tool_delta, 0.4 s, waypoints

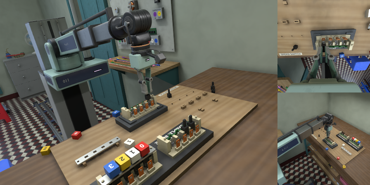R -8 242 607, 0 100 0, -78 0 -62, 7. Base. Camera 352, -6 38 92, 99 15 0

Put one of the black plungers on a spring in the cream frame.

R500500508500500500493 B500500500
